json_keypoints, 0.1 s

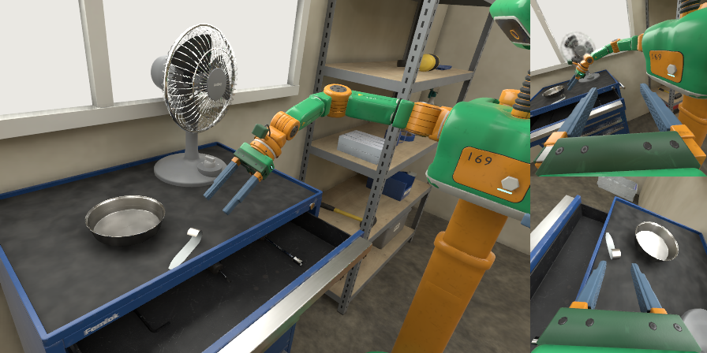R 537 -398 179, 79 -4 -61, 11 -97 21, 46. L 319 99 306, -31 -95 -7, -94 31 -10, 80. Camera 929 51 538, -69 -58 -44, -68 73 10
{"right": {"points": [441.9, -394.0, 251.6, 533.4, -366.3, 171.9, 540.8, -430.5, 185.5]}, "left": {"points": [355.9, 212.6, 314.6, 271.7, 114.5, 301.0, 366.1, 83.1, 311.4]}}

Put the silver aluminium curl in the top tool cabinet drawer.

{"right": {"points": [447.3, -394.5, 249.7, 539.1, -368.0, 170.0, 546.1, -432.1, 184.1]}, "left": {"points": [355.4, 212.5, 314.9, 271.1, 114.5, 301.3, 365.3, 82.9, 311.9]}}
